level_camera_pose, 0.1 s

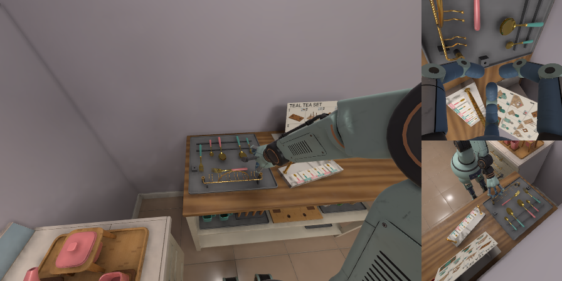R 224 530 431, 3 84 55, 36 -52 77, 23, tips 0 -20 133, 17 10 133, -17 10 132. Base. Head -3 44. Camera 673, 0 69 72, 100 0 0
R556633358503584555536448577023t500500500i500500500m500500500 B500500500 E500500

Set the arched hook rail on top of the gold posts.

R551632357504590544528457586023
